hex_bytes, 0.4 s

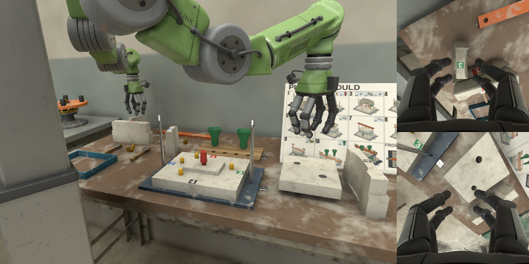R 285 187 605, 0 100 0, 89 0 46, 43, tips 18 -30 147, 18 30 146, -18 29 147, -18 -29 147. L -318 244 1197, 1 100 -2, 71 -2 -71, 43, tips 18 30 147, 18 -30 147, -18 -29 146, -18 29 146. Base. Camera 371, -1 29 96, 100 4 0

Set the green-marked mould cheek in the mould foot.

7FC801801800800800A918008008008008008008008008008008008007FA7C58048047FE7EEA8E800800800800800800800800800800800800800800800
